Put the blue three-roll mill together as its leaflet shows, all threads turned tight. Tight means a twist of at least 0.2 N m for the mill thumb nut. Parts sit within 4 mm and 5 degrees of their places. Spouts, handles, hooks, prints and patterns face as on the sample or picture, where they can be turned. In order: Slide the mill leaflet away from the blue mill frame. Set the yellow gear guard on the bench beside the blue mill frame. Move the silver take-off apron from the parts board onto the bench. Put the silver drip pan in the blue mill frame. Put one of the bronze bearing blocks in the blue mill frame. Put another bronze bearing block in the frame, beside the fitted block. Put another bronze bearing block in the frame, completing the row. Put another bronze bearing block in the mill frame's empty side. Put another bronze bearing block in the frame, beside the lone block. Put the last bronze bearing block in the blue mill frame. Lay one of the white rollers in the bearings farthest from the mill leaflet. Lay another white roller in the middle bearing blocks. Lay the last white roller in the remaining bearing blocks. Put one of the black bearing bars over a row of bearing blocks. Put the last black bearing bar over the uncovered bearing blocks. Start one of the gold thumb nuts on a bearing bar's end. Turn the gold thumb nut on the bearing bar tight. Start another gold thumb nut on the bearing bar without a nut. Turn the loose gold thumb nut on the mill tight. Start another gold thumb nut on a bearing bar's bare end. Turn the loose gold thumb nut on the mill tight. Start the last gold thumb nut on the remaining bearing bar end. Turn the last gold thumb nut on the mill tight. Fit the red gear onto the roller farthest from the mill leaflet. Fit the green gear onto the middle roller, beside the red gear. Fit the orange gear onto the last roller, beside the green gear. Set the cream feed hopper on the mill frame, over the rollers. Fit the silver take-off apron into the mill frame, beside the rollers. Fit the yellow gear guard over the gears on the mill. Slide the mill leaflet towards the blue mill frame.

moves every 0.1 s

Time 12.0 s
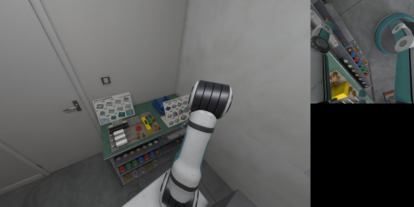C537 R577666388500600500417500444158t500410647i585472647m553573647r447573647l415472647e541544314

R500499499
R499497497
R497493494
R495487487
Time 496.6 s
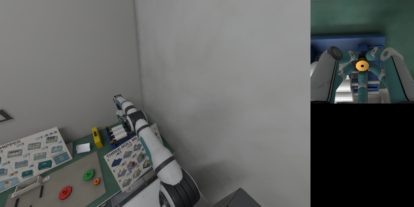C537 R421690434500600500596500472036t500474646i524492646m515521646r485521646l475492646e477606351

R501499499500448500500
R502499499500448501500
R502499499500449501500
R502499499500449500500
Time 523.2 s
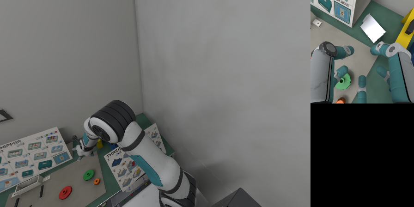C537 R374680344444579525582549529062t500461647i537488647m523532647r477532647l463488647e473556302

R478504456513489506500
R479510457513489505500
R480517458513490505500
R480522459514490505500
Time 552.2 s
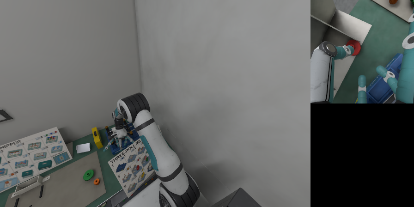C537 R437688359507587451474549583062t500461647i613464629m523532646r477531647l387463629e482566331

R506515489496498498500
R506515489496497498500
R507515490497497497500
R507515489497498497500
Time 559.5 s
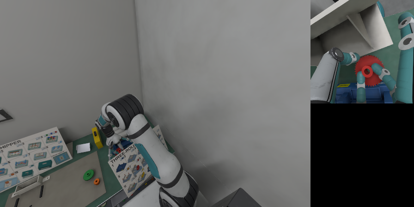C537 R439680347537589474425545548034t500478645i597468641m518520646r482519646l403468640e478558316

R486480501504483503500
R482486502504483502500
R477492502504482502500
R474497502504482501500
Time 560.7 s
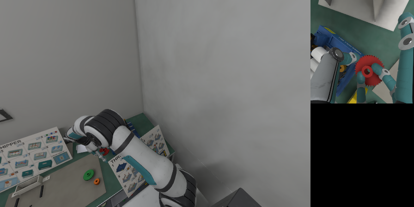C537 R410683351543589518413546483034t500478645i597468641m518520646r482519646l403468640e461569307

R490530500500483493500
R491531500500484493500
R491531500500484493500
R491530501501484493500
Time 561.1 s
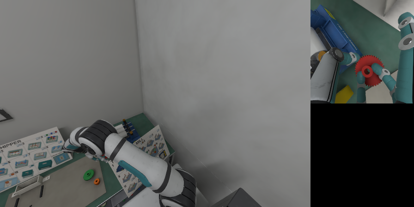C537 R405697352547583529426555462034t500478645i597468641m518520646r482519646l403468640e452582306

R492528500501485494500
R493525500500487495500
R495517500500491496500
R497510500501494498500
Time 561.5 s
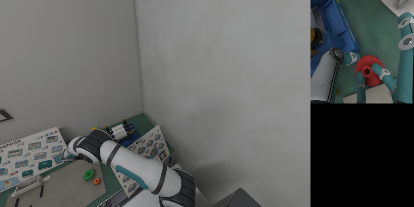C537 R402708352548579538440562449034t500478645i597468641m518520646r482519646l403468640e446593304

hold
R501500500500499500500
hold
hold
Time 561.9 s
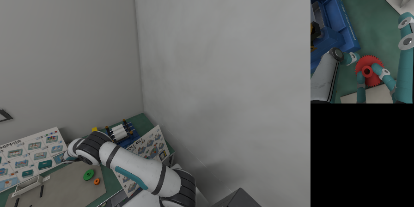C537 R401709352548578540442562448034t500478645i597468641m518520646r482519646l403468640e446594304

hold
R502498499
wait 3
R501499500
hold
hold
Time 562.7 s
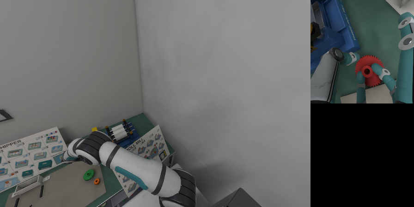C537 R401709352548578540441562448034t500478645i597468641m518520646r482519646l403468640e446594304

R501500500
R502502500
R502505500499501500500
R501509500
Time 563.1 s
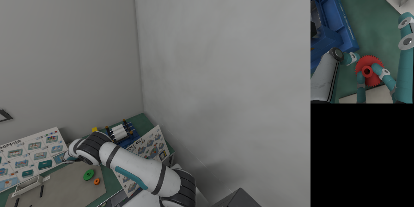C537 R401711352548579539441562448034t500478645i597468641m518520646r482519646l403468640e445595304

R501512500
R502512499
R501508499
R501503500
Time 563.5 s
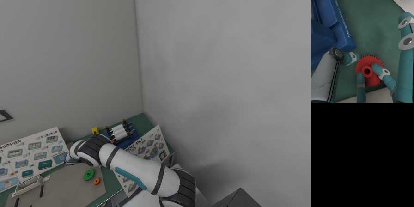C537 R401716352548579539441562448034t500478645i597468641m518520646r482519646l403468640e444599305

hold
R502499500
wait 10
Rt500499500i501500499m497500499r504500499l499500500
R502497501t500494501i506498496m499504500r501504500l494498496
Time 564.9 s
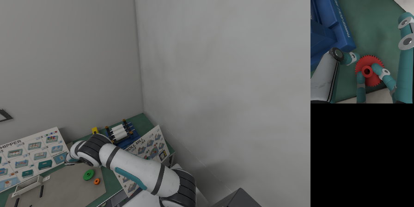C537 R401717352548579539441562448034t500478645i597468641m518520646r482519646l402468640e444599305

R503497501t500488501i512497492m502508500r497509500l488496491
R503497501t500486501i514496489m504510500r495510500l486496490
R503497501m504508500r496509500l491497493
R503497501l494498495
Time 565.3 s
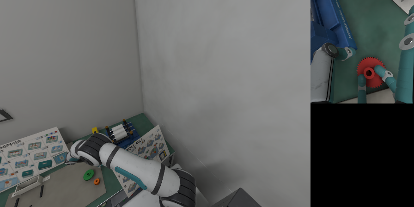C537 R402716353548579539441562448053t500465646i610464632m521528646r479527646l391465632e445598305

R503498501i502499498m501502500r498504501l498499498
R503498501i502499498
R503498501
R502498501i504499496r498502501
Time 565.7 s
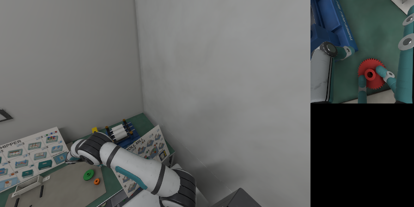C537 R403715353548579539441562448060t500462646i608465633m522531646r478531646l388463629e445597305

R502498501
hold
Ri502499498
hold
Rr499500500
R501497499i504499496r500499500
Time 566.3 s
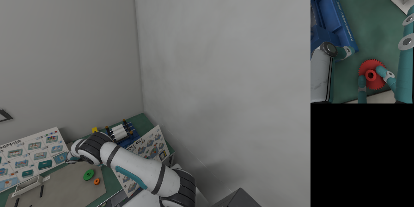C537 R403715354548579539441562448061t500462646i608465633m522531646r477532647l387463629e445597306

R501493499
R501486500
R501479500i502499498r501499499
R502474500
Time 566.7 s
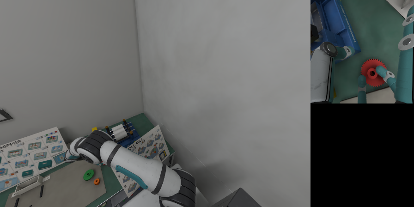C537 R403709354548579539441562448060t500462646i608465633m522531646r477531647l387463629e447593305

R502473499r501500500
R501478500
R501485500i504499496
R502492500
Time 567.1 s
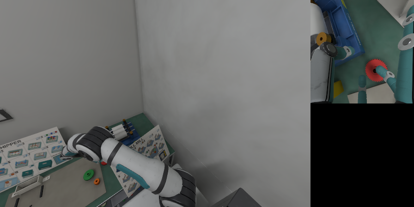C537 R403700354548579539441562448060t500462646i608465633m522531646r478531647l387463629e449587304

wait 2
Ri506498494
Rt500499500i502499498
Rt500492503i499500501m504506502r496506502l503501503
Rt500479505i490503507m514519505r486519505l512504510
Rt500463503i483506511m522530503r476533502l521507515
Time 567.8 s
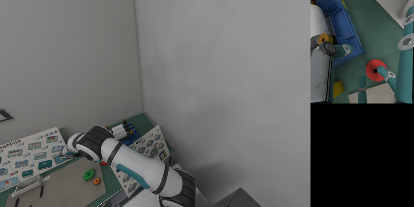C537 R403700354548579539441562448076t500454649i606465635m527537649r473537649l390464632e449586304

Rt500460499i480507511m526535498r475535498l523508515
Rt500469496m519526495r481525495l517506509
Rt500483496r490513496
Rt500492497
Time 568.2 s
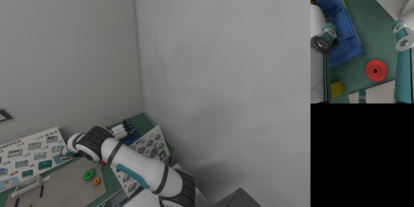C537 R403700354548579539441562448158t500413648i587472646m552571647r448571647l413472646e449586304

hold
hold
R501498500500499501500t500505500i498501500m499498500r501499499l502500500
R501498499501498500500t500509500i494502500m497495500r503496499l505502500
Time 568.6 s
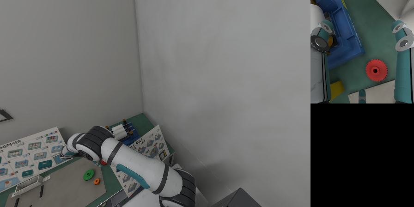C537 R403700354547579539441561448158t500410646i586472646m553572646r447572647l415472647e449586304

R501497499502498499500t500511500i492503500m495493500r505493500l508503500
R501496499502497499500t500510500i490503500m494492500r506492500l510503500
R501495499503496499500t500508500i490503500m494492500r506492500l510503500
R500494499504495499500t500506500i490503500m493491500r506492500l510503500
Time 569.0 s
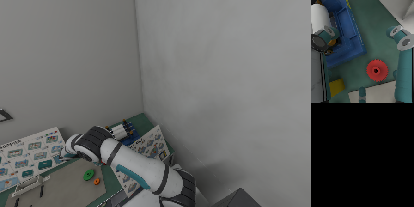C537 R403698354547577544445564447139t500424647i574476647m546563647r454563647l426476647e449585303

R500494498504495499500t500504500i490503500m493491500r506491500l510503500
R500495498503496499500t500504500i489503500m493491500r507491500l511503500
R499496498503496499500t500506500i489503500m493491500r507490500l511503500
R498496498504495499500t500507500i489504500m493491500r507491500l511504500
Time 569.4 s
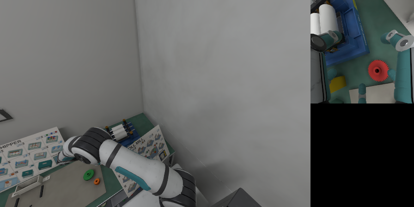C537 R402696353545573551449568447117t500430647i562480647m538552647r462552647l438480647e449584300

R498498498504495498500t500508500i489504500m493490500r507491500l511504500
R498500497503495498500t500508500i489504500m493490500r507491500l511504500
R499502498503495498500t500509500i489504500m493490500r507490500l511504500
R500503499504496498500t500509500i489504500m493490500r507490500l511504500
